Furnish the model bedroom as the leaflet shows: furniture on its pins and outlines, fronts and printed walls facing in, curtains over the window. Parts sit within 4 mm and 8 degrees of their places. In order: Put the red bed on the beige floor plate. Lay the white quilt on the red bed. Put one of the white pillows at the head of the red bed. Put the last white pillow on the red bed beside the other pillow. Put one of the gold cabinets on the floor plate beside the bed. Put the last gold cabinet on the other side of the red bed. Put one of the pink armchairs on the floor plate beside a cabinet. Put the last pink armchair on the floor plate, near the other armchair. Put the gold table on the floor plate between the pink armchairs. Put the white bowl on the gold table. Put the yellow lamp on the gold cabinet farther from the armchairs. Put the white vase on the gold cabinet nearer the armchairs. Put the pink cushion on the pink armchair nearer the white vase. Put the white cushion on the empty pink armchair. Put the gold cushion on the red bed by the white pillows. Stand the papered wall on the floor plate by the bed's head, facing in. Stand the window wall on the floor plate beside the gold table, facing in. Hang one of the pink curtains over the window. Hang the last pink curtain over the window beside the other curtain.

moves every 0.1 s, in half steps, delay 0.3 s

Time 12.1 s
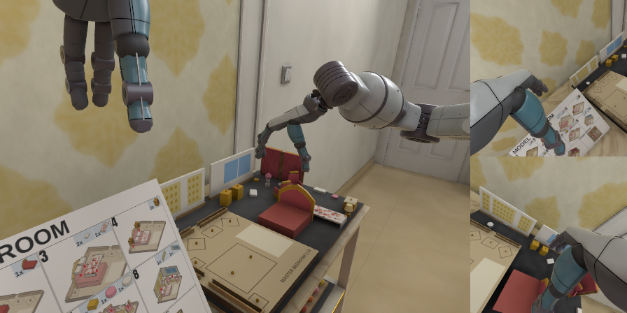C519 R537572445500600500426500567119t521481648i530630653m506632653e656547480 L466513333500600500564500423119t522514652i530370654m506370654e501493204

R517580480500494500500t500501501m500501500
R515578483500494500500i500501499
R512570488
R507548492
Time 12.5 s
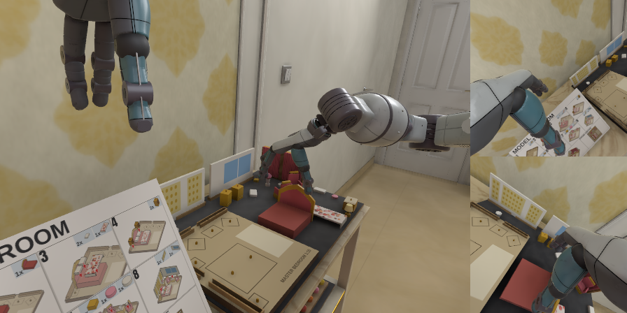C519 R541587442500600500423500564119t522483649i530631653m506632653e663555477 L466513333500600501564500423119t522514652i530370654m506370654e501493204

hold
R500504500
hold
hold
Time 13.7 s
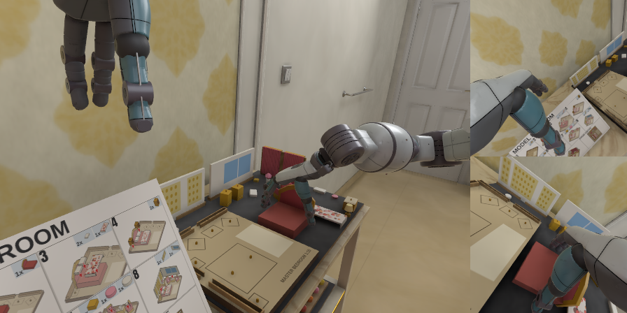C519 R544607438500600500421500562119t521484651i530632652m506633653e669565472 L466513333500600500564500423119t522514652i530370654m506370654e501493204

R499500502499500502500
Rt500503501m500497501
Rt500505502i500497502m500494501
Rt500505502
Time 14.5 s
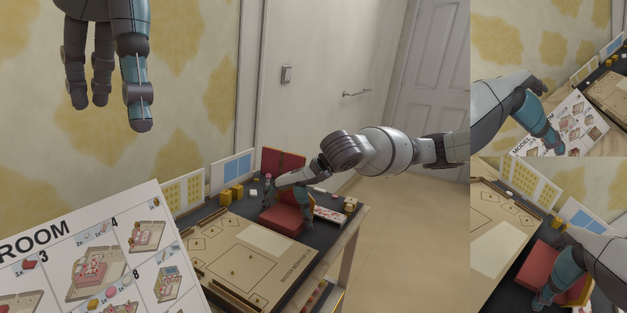C519 R544610438500600499421500561119t522488652i530631653m506629654e670566471 L466513333500600500564500423119t522514652i530370654m506370654e501493204

hold
Rt500504501i500496502m500497501
Rt500515503i500487504m500491501
Rt500529504i499479505m500487501
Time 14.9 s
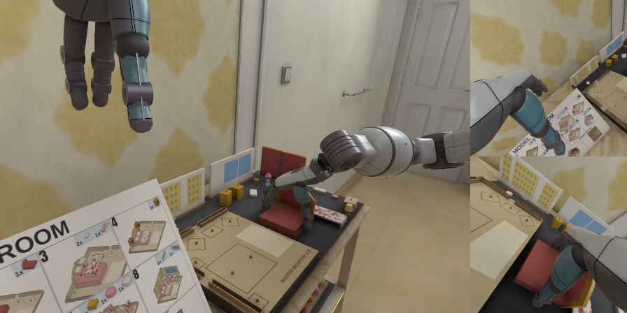C519 R544610438500600499421500561116t522494653i530631653m506628654e670566471 L466513333500600500564500423119t522514652i530370654m506370654e501493204

Rt500534503i499478505m500487501
Rt501535502i499478505m500486501
hold
hold
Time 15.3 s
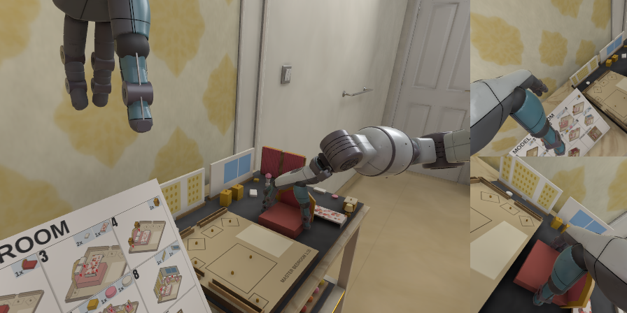C519 R544610438500600499421500561112t522495654i530628654m506626655e670566471 L466513333500600500564500423119t522514652i530370654m506370654e501493204

R495480492501488498500m500487500
R491458483501472498500
R481450473500452500500
R476462462498436499500e496458519
R471472455498426499500e489460519
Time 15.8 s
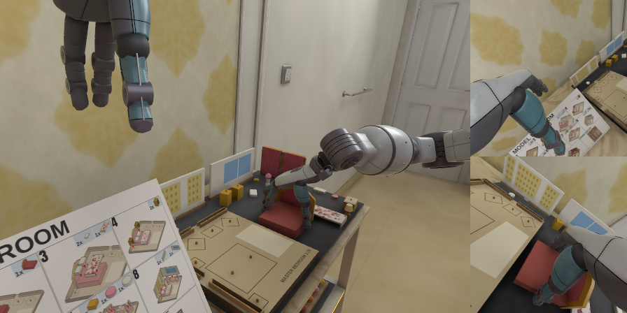C519 R543608437500600500418500557111t522494654i530627654m506625655e670566472 L466513333500600500564500423119t522514652i530370654m506370654e501493204

R469480454497424501500e483464518
R470486457497424501500
R470488457497424501500
R470488457497424501500
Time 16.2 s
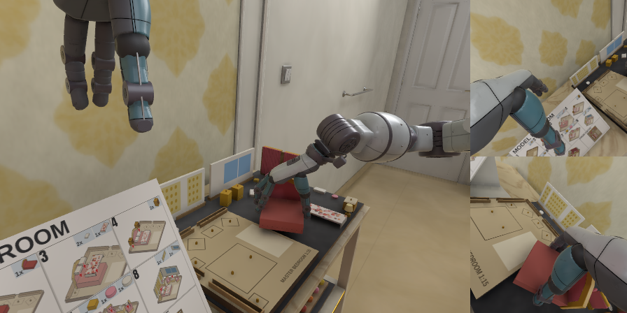C519 R538601429501600500401501516111t522494654i530627654m506625655e668558475 L466513333500600500564500423119t522514652i530370654m506370654e501493204

R471490455497424501500
R471492455497424501500
R469492454497424501500
R468492456498424499500
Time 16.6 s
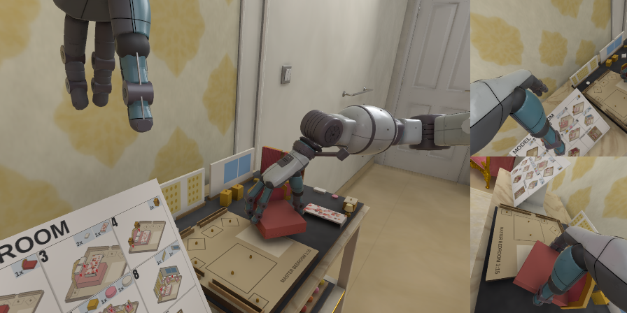C519 R533598421501600500407501463111t522494654i530627654m506625655e661553478 L466513333500600500564500423119t522514652i530370654m506370654e501493204

R469492454498424499500
R469492454498424499500t500536502i500480504e395498485
R469492454498424499500e391496480
R471490455501424498500e385494474
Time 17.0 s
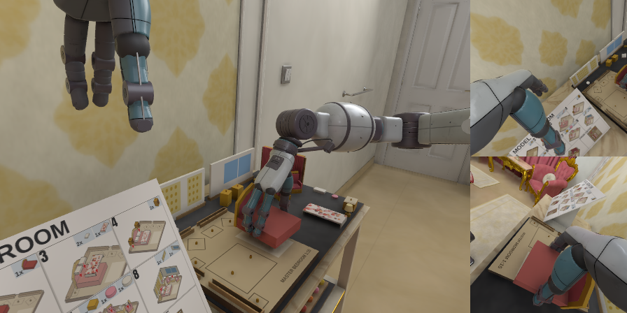C519 R527597412501600500438501421111t522494654i530627654m506625655e646552478 L466513333500600500564500423119t522514652i530370654m506370654e501493204

R472494453501424498500e382496468
R470492452501424498500e383492461
R470494452499424497500e382490456
R470496452501424498500e385486451
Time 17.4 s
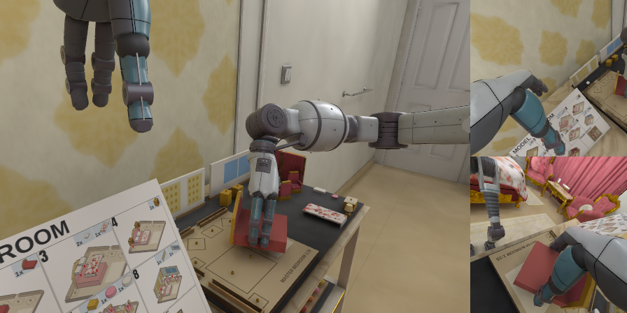C519 R521595403500600500487500401111t521493654i530626655m506624655e625552474 L466513333500600500564500423119t522514652i530370654m506370654e501493204

R472500453501424498500e388486446
R470504452500424500500e393478441
R472514453500426500500e400458446
R479528464503442499500e423462457
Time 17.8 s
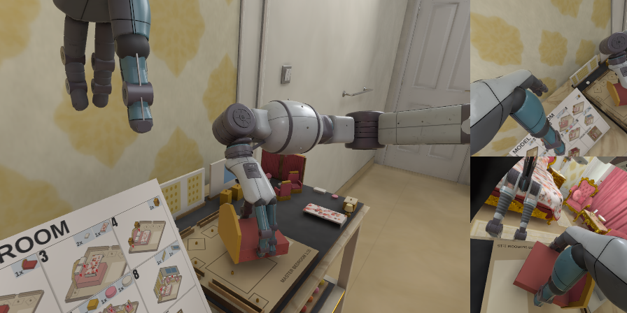C519 R516595394500600500539500408111t520493654i530626655m506624655e603551466 L466513333500600500564500423119t522514652i530370654m506370654e501493204

R487532478503464499500t503537502i499482504m500489500e451484469
R496526491503484499500
hold
hold
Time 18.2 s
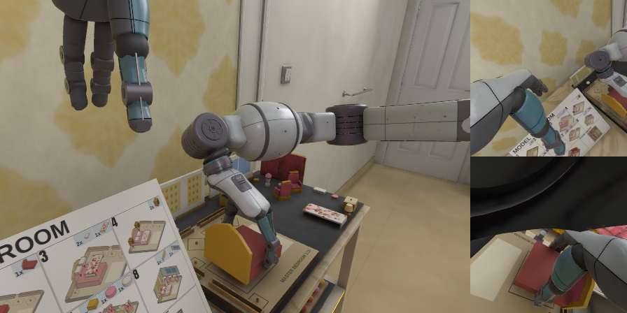C519 R511599386501600500575499434111t520493654i530626655m506624655e584544455 L466514332500600500564500423119t522514652i530370654m506370654e501493204

hold
hold
hold
hold
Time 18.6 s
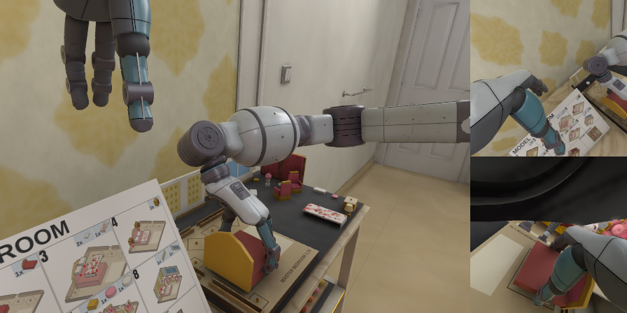C519 R510601385501600501578500438111t521494654i530626655m506624655e581545453 L466513333500600500564500423119t522514652i530370654m506370654e501493204

R497500505501500498500
R495502509502500497500
R493504508502500497500e491488495
R494506506502500497500e489478498
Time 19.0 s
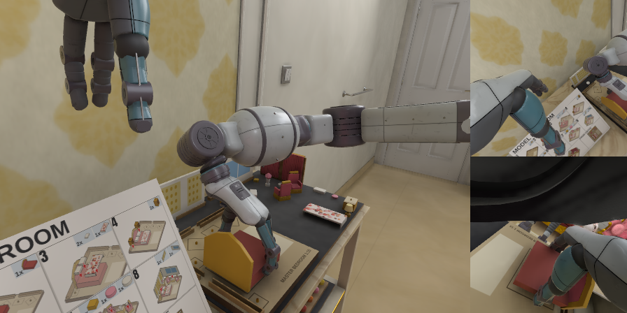C519 R510601385501600501578500437111t521494654i530626655m506624655e581545453 L466513333500600500564500423119t522514652i530370654m506370654e501493204

R498506503e490472501
R501510503e495482501
R499508502e497490501
R500512500
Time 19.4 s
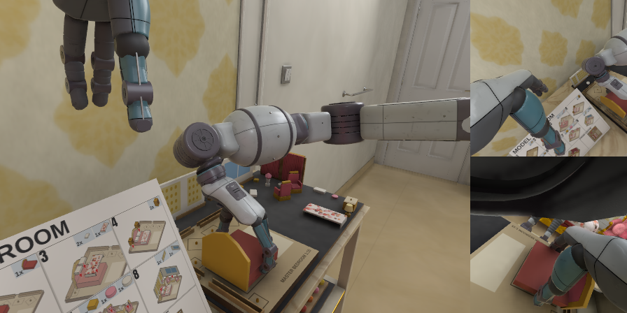C519 R509602387503600502578499438111t521494654i530626655m506624655e579543453 L466514333500600500564500423119t522514652i530370654m506370654e501493204

R501512498
R500510500
R500506500
hold
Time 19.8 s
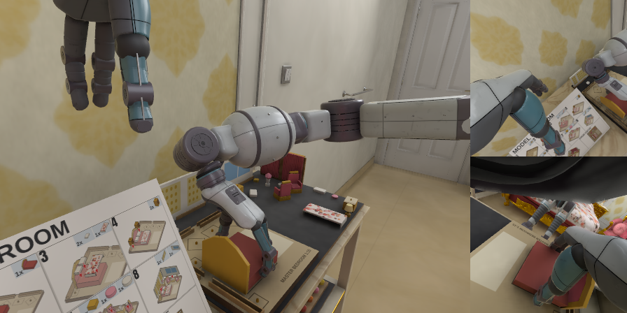C519 R509604387503600502578499437111t522494654i530626655m506624655e579541453 L466513333500600500564500423119t522514652i530370654m506370654e501493204

hold
R500504500t501519502i499492502m500494500
Rt500501500i500501500m500500501
Rt500499500m500501500
Ri500501500m500501500
Rt500500501i500501500m500501500
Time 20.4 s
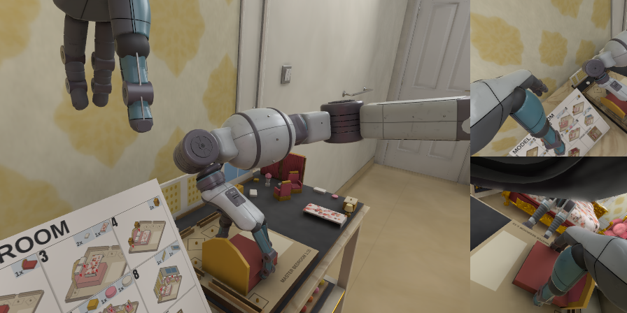C519 R509605387504600502578498437112t522493653i530626655m506624655e579541453 L466513333500600500564500423119t522514652i530370654m506370654e501493204

Ri500502499m500501500
R500500500t500499500i500503499m500503500
hold
Ri500504498
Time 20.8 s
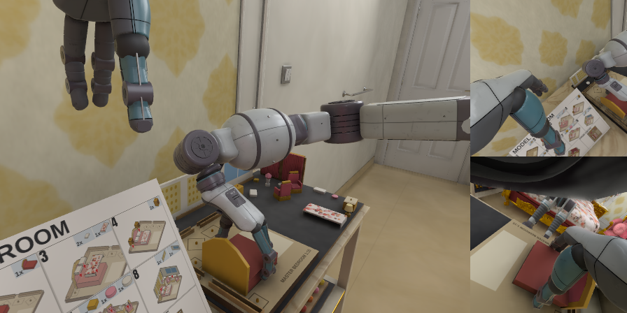C519 R509605387503600502578499437117t521490653i530628654m506626655e579542453 L466513333500600500564500423119t522514652i530370654m506370654e501493204

Ri500501499
R502486501500502500500i500499500
R502462501500504500500
R508446510500520500500t500501501i500501500m500498500e521474524
